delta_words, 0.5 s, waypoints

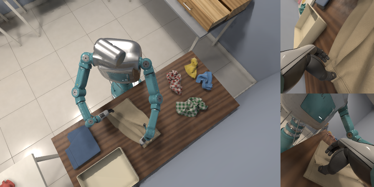R -286 1434 244, 31 93 21, 77 -37 52, 51, tips 15 14 124, 21 80 125, 4 80 125. L 53 1435 3, 29 95 4, 70 -24 68, 50, tips 15 -14 125, 21 -79 125, 4 -80 125. Base. Camera 1487, 0 96 29, 100 0 0

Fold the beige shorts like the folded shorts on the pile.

R left 3 up 70 near 4 tipnear 5 cw 14 tipleft 11 close 1t500500500i500500500m500500500 L left 9 up 70 away 29 tipnear 10 ccw 15 tipleft 11 close 1t500500500i501499500m500499500 B500500500
